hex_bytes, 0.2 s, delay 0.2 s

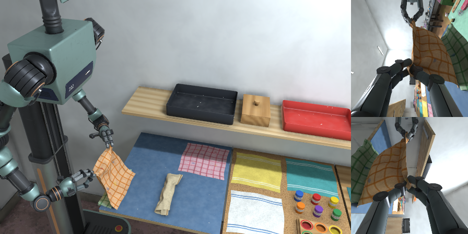R -356 1018 1013, 76 -3 65, -5 -100 1, 0, tips 0 -7 146, 12 3 148, -12 1 146. L -309 1020 1220, 38 -3 -93, 4 100 -2, 0, tips 0 4 146, 12 -3 147, -12 -4 147. Base. Camera 1975, 1 56 83, 100 -2 0

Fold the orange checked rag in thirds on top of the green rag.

82C7FD7DD80781A811FF280080080080080080080080080082B80D7E87EA80E7EEFFF800800800800800800800800800800800800
